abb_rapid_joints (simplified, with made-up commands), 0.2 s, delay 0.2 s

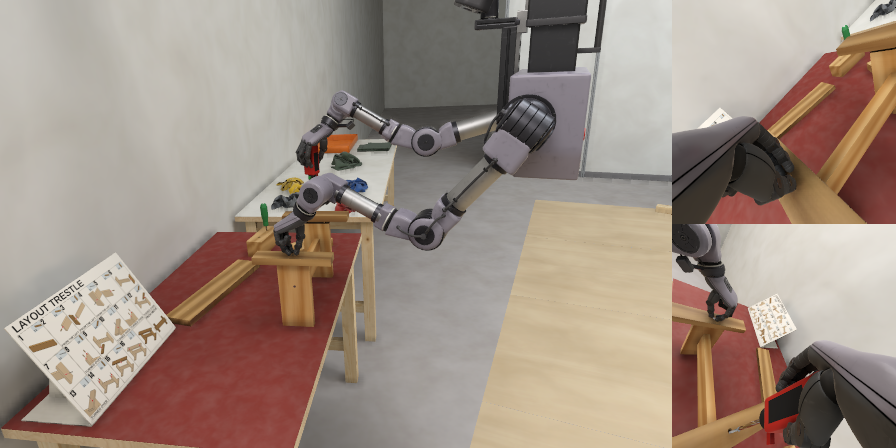R joints 66 -14 55 18 -86 -44, 731 -48 440, 16 -1 -99, 54 84 8, 31, tips -7 19 121, 22 61 123, 5 70 124, -13 77 122, -32 65 110. L joints 33 1 81 3 -78 -3, 653 269 255, 0 -1 -100, -100 5 0, 4, tips 15 -37 125, 21 -57 126, 5 -56 125, -11 -40 66, -27 -38 59. Torso joints 578. Base. Camera -29 1371 801, 41 -85 -34, -91 -42 -6
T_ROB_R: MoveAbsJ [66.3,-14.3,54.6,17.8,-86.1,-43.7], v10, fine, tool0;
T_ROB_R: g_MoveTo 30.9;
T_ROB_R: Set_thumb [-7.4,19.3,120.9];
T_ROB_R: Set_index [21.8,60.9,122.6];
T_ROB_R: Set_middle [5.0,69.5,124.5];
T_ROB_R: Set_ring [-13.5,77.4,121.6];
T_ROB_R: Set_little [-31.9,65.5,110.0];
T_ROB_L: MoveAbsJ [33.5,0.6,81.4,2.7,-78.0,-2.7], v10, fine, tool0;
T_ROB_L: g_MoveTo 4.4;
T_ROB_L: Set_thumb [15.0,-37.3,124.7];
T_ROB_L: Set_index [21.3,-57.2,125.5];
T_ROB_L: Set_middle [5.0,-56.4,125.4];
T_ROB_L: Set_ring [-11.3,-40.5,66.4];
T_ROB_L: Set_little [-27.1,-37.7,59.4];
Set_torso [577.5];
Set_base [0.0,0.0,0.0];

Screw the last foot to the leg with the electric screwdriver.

T_ROB_R: MoveAbsJ [67.2,-14.4,54.3,17.8,-86.7,-43.2], v30, fine, tool0;
T_ROB_R: g_MoveTo 16.2;
T_ROB_R: Set_thumb [11.3,67.1,104.1];
T_ROB_R: Set_index [19.8,39.8,112.3];
T_ROB_R: Set_middle [5.0,54.7,119.5];
T_ROB_R: Set_ring [-10.5,70.7,120.7];
T_ROB_R: Set_little [-25.8,66.6,109.5];
T_ROB_L: MoveAbsJ [33.3,0.6,81.3,2.6,-77.8,-2.7], v10, fine, tool0;
T_ROB_L: g_MoveTo 6.9;
T_ROB_L: Set_thumb [14.4,-36.2,125.0];
T_ROB_L: Set_index [21.2,-57.8,126.0];
T_ROB_L: Set_middle [5.0,-56.6,125.5];
T_ROB_L: Set_ring [-11.4,-40.5,66.5];
T_ROB_L: Set_little [-27.1,-37.8,59.0];
Set_base [0.2,0.0,0.0];
